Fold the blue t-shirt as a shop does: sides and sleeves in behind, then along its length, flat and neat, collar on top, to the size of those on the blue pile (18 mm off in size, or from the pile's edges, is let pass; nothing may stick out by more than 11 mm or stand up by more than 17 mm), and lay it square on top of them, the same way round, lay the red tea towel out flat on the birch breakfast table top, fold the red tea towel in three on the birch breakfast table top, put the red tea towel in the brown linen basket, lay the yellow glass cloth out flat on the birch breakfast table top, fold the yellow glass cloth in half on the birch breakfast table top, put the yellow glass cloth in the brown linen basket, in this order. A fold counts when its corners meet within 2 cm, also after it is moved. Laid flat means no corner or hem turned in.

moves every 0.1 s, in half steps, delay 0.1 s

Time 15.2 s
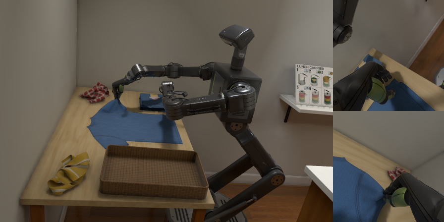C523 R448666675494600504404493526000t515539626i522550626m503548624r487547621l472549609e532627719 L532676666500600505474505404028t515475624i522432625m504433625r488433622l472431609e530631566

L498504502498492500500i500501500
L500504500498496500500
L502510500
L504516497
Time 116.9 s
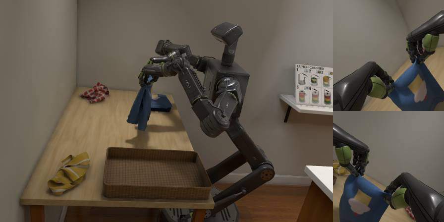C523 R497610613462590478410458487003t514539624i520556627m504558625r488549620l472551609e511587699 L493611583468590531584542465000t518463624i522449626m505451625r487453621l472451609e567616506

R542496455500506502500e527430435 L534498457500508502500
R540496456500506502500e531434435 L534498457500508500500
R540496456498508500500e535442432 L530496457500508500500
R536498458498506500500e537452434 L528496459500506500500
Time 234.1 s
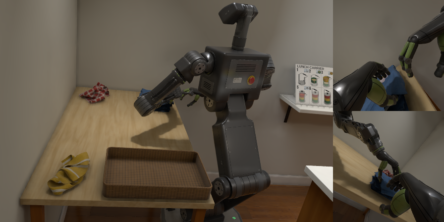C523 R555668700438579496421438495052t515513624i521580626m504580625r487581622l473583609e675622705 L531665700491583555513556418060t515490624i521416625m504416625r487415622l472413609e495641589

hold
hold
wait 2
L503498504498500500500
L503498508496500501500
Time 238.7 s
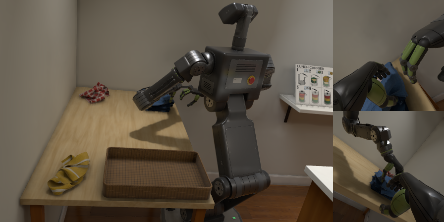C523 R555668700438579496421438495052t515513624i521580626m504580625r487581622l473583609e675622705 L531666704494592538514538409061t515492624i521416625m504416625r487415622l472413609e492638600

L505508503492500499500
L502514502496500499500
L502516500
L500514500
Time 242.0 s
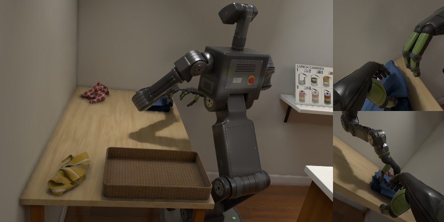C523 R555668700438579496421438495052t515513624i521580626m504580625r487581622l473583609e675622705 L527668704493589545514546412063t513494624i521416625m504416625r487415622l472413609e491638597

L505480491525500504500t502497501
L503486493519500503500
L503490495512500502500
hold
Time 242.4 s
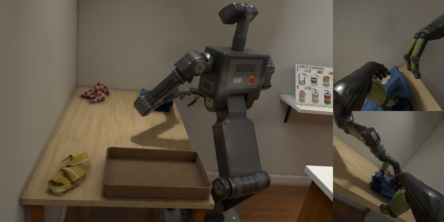C523 R555668700438579496421438495052t515513624i521580626m504580625r487581622l473583609e675622705 L527664702491580559512560421061t515491625i521416625m504416625r487415622l472413609e494641589

hold
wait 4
L501500496t500496500i500505500m500505501r500505500l500505500
L501502494
L501502494i500505500m500505500r500505500
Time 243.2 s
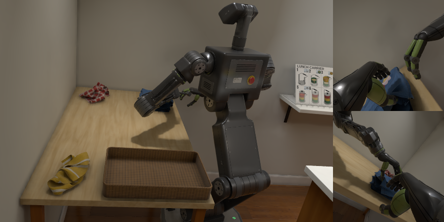C523 R555668700438579496421438495052t515513624i521580626m504580625r487581622l473583609e675622705 L527664702490579560512561422059t515490625i521416625m504417625r487416622l472414609e495641588

L501502494t500496500i500505500m500506500r500505500l500504500
L501502494i500505500m500506500r500505500l500504500
L501502494t500496500i500505500r500505500l500504500
L501502494t500496500i500505500m500505500r500505500l500504500
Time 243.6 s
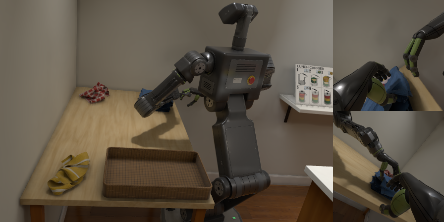C523 R555668700438579496421438495052t515513624i521580626m504580625r487581622l473583609e675622705 L528664701490579560512561422047t515486625i521423625m504424626r487423622l472421609e495641587

L501502492t500496500i500505500m500506500r500505500l500504500
L503502492t500495500i500505500m500506500r500505500l500504500
L503502493t500495500i500505500m500506500r500505500l500504500
L503502493t500495500i500505500m500506500r500505500l500504500
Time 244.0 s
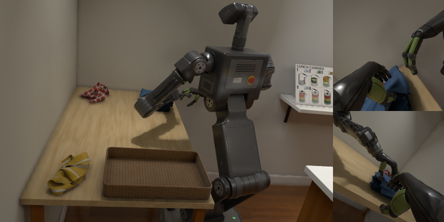C523 R555668700438579496421438495052t515513624i521580626m504580625r487581622l473583609e675622705 L528665700490579560512561422036t515481625i521429625m504431626r487429622l472425609e496641585

L501502494t500494500i500505500m500506500r500506500l500505500
L501502494t500494500i500505500m500506500r500506500l500505500
L501502494t500494500i500505500m500506500r500506500l500505500
L501502494t500494500i500505500m500506500r500506500l500506500
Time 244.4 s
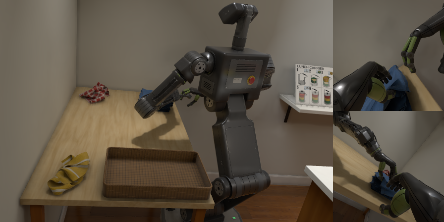C523 R555668700438579496421438495052t515513624i521580626m504580625r487581622l473583609e675622705 L528666699490579560512561422023t515475625i521435625m504438626r487435622l472431609e496641584

L501502494t500494500i500505500m500506500r500506500l500506500
L501502494t500494500i500505500m500506500r500506500l501506500
L503502493t500494500i500506500m500506500r500506500l501506500
L503502493t500494500i500506500m500506500r500506500l500506500
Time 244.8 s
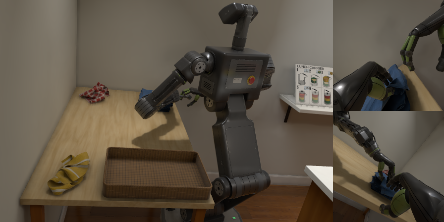C523 R555668700438579496421438495052t515513624i521580626m504580625r487581622l473583609e675622705 L528667698490579560512561422012t515469625i521441626m504444626r487442622l472437609e496641583

L503500493t499494500i500506500m500506500r500506500l500506500
L501500494t499494499i500506499m500505499r500506500l500506500
L501500496t500493499i500506499r500505499l500506500
Lt500491499i500506499l500506500
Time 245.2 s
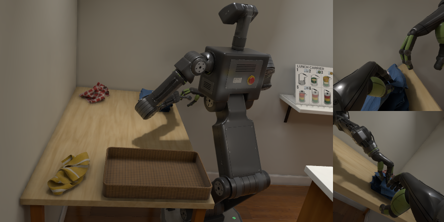C523 R555668700438579496421438495052t515513624i521580626m504580625r487581622l473583609e675622705 L528668697490579560512561422000t515463625i521447626m504451626r487450622l472445610e497642582

Lt500491497i499504498m501504498
Lt501479492i498511496m501507497r500501500
Lt503469485i498517492m501510494
Lt504466483i498520491m501511494
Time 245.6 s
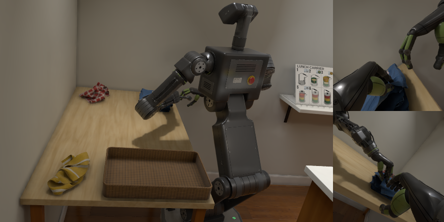C523 R555668700438579496421438495052t515513624i521580626m504580625r487581622l473583609e675622705 L528668697490579560512561422000t515461625i521448626m504452626r487453621l472451610e497642582

Lm502510494
hold
hold
hold
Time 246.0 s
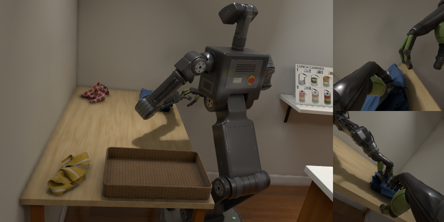C523 R555668700438579496421438495052t515513624i521580626m504580625r487581622l473583609e675622705 L528668697490579560512561422000t516460625i522448626m507451627r487453621l472451610e497642582

L498488500
L494474501
L490460501502502500500
L484454502500502498500
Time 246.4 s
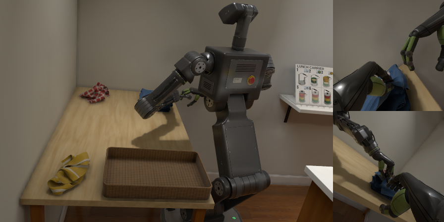C523 R555668700438579496421438495052t515513624i521580626m504580625r487581622l473583609e675622705 L528667697490579560512561422000t517460625i522448626m508451627r487453621l472451610e496641583

L482462503499506492500
L482472501498508488500
L484482498498510486500
L486486498498510486500
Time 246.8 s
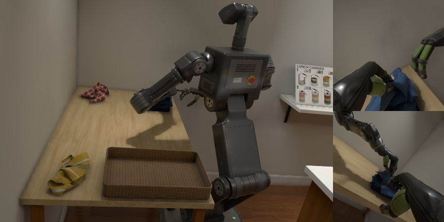C523 R555668700438579496421438495052t515513624i521580626m504580625r487581622l473583609e675622705 L524658698497580560512560421000t517460625i522448626m508451627r487453621l472451610e489635583

L488492500498510486500
L492494499498508488500
L494496499499506492500
L496498499499504494500
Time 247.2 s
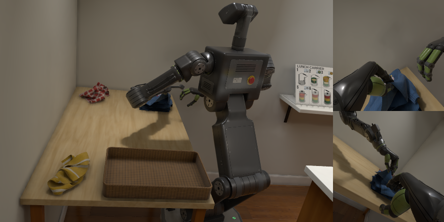C523 R555668700438579496421438495052t515513624i521580626m504580625r487581622l473583609e675622705 L522656698509581558512557419000t517460625i522448626m508451627r487453621l472451610e484628582

hold
L502498498
hold
hold
R496500501500498500500t500506500i500495500m500494500r500494500l500495500 L500496498
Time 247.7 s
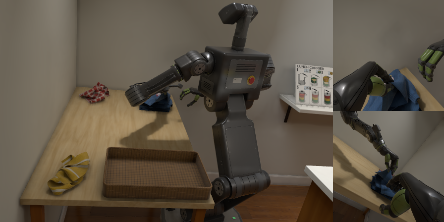C523 R555668700438579496421438495052t515513624i521580626m504580625r487581622l473583609e675622705 L521656698512581558512557418000t517460625i522448626m508451627r487453621l472451610e483627582

R488502502500496498500m500490500r500489500l500490500 L496496499500502498500
R478502501501492496500i500495500m500495500r500495499l500495500 L490494499499502496500
R472504502501490496500t500504500i500494500m500495500r500494499l500496500 L488494500499502496500
R470504502499490496500t500504500l500498500e452474529 L486492500499502496500
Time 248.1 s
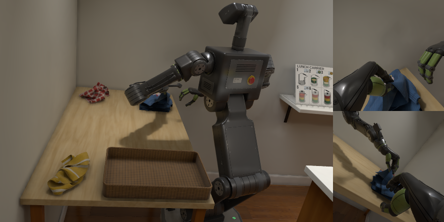C523 R552669700440580495421440492041t515518624i521575626m504573625r487573622l473575609e671620708 L520656698514581557513556418000t517460625i522448626m508451627r487453621l472451610e483625582

R470504500499492496500r500497500l500497500e453476525 L488492502501502496500
R469504498502494498500t500501500i500498500e456484519 L488492500501502496500
R471504496502496498500t500506499i500496499m500498499 L488492500499504496500
R471504496t499500500i500499500m501500500 L488492500499504496500
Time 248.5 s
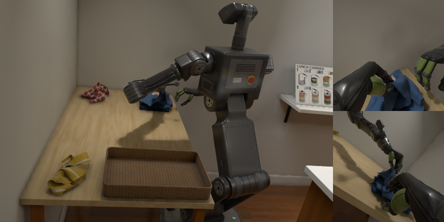C523 R546670700442581491420442488034t515522624i521570626m504571625r487570621l473573609e661616713 L518655698517580557513556418000t517460625i522448626m508451627r487453621l472451610e481623581

R471502496t499501500 L490492499
R473502496i500502500 L490494499499502496500
R477500495500500500500 L492494501
R485500496m499500500 L496494501502502498500
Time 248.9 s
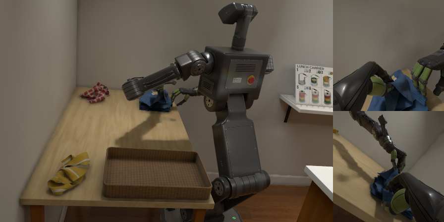C523 R539671699443582491419442486032t515523624i521569626m505570625r487570621l473573609e655617714 L515654698521580557513555418000t517460625i522448626m508451627r487453621l472451610e479619581

R492500497 L498494498
R496498499
hold
hold
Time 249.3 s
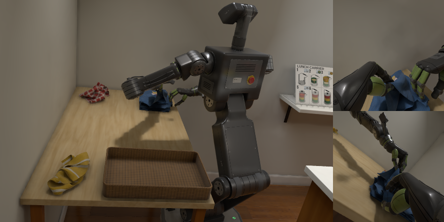C523 R536672699443582491419443486032t515523624i521570625m504570625r487570621l473573609e652617714 L514653698522579557513556418000t517460625i522448626m508451627r487453621l472451610e479618580

hold
hold
hold
L504498501
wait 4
R502496498501500496500
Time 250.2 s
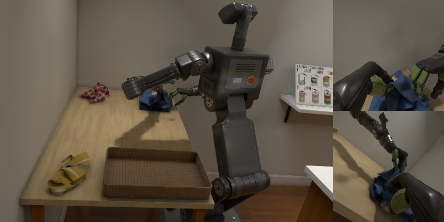C523 R536671699443582491419443486032t515523624i521570625m504570625r487570621l473573609e652617714 L514653699522579557513556418000t517460625i522448626m508451627r487453621l472451610e479619581

R502494498501500490500
R499492496502500484500
R497492496503500481500
R497492496505500479500
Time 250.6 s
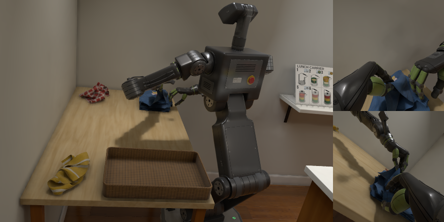C523 R536671699449586491416448486032t515523624i521570625m504570625r487570621l473573609e650613716 L514653699522579557513556418000t517460625i522448626m508451627r487453621l472451610e479619581

R495492495505498479500
R495496493503498481500
R495502491502500486500
R497510492501500492500
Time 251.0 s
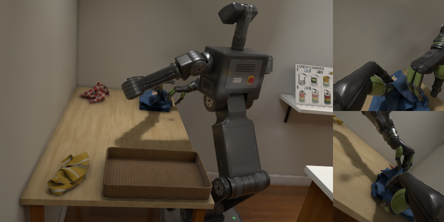C523 R535670698462592494409462484032t515523624i521570625m504570625r487570621l473573609e642603720 L514653699522579557513556418000t517460625i522448626m508451627r487453621l472451610e479619581

R499514496
hold
hold
R502498500
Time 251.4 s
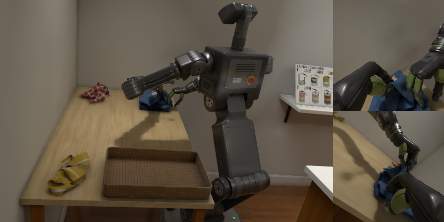C523 R535673697466594494408465484032t515523624i521570625m504570625r487570621l473573609e639602720 L514653699522579557513556418000t517460625i522448626m508451627r487453621l472451610e479619581

hold
Rt500505500i500496500m500495500r500496500l500496500
hold
R502496498i500496500m500495500r500495500l500495500
R500496498t500504500i500495500m500495500r500495500l500495500
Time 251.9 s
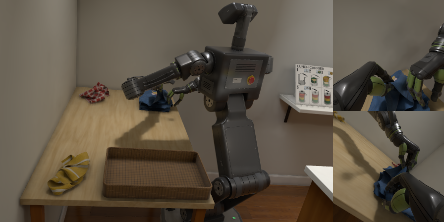C523 R534673697466594494408465484025t515527624i521567625m504566625r487567621l473569609e639602720 L514653699522579557513556418000t517460625i522448626m508451627r487453621l472451610e479619581

Rt500504500m500495500l500495500
R500496500t500504500i500495500m500495500r500495500l500495500
R500494500t500504500i500495500m500495500r500495500l500495500
Rt500504500i500495500m500495500r500495500l500495500
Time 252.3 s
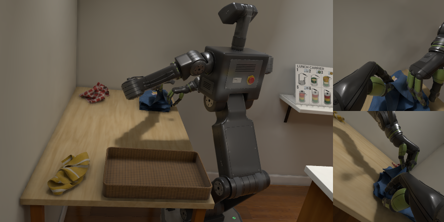C523 R534672697466594494408465484015t515531624i521562625m504561625r487562621l473563609e638602720 L514653699522579557513556418000t517460625i522448626m508451627r487453621l472451610e479619581

R502496500t500504500i500495500m500495500r500495500l500494500
R502496498t500504500i500495500m500494500r500495500l500494500
R500494498t500505500i500495500m500494500r500495500l500494500
Rt500505500i500494500m500494500r500495500l500494500
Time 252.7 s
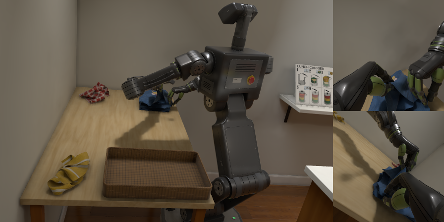C523 R534672697466594494408465484006t515535624i521557626m504556626r487557622l472557609e638601720 L514653699522579557513556418000t517460625i522448626m508451627r487453621l472451610e479619581

R500496500t500505500i500494500m501494500r500495500l500494500
Rt500506500i500493499m501494499r500495500
Rt500508499i500493498r500495500
Rt501512496i500493497m500495497
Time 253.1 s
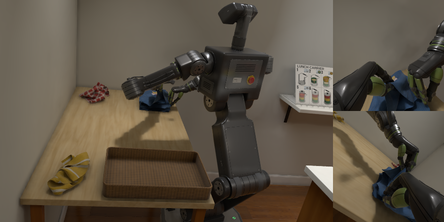C523 R533672697466594494408465484001t515536626i521552626m504551627r487551622l472550610e638601720 L514653699522579557513556418000t517460625i522448626m508451627r487453621l472451610e479619581

Rt502524491i499487495m500491496
Rt504534484i498481492m501488494
Rt504536483i497480491m502487494
Rm502488493
